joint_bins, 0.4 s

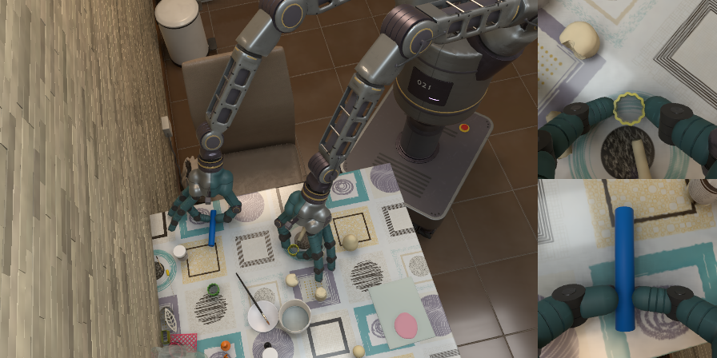R joints 22 70 -3 57 13 25 18, 963 -420 9, 45 17 -88, 53 -84 11, 13, tips 0 -24 207, 37 136 226, 0 17 210, -37 149 219. L joints -36 81 -31 75 -4 9 118, 899 -115 31, 50 -2 -87, -11 -99 -4, 32, tips 0 34 232, 37 -129 231, 0 -26 234, -37 -131 229. Torso joints 155. Camera 1369 235 1669, -35 -31 -89, -55 83 -7

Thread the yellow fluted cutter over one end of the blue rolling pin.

121 108 125 145 128 130 133 0 128 128 129 128 121 132 128 129 130 128 120 132 123 111 128 136 129 137 123 22 128 129 128 128 130 128 128 125 129 128 129 128 128
